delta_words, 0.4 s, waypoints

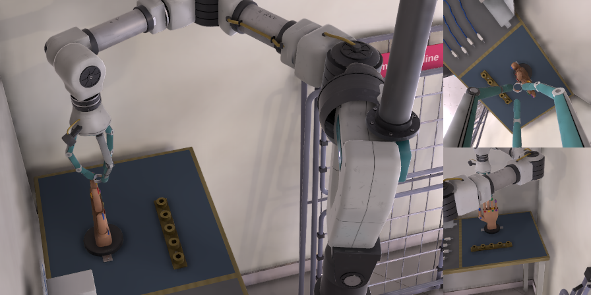R -270 1103 1108, 1 100 0, -61 1 79, 27, tips 0 -16 200, 16 9 201, -22 13 200. Base. Camera 1357, 0 68 73, 100 0 0

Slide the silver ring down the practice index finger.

R left 9 down 6 near 8 ccw 4 tipleft 1 close 15t500506499i495492498m500500500 B500500500
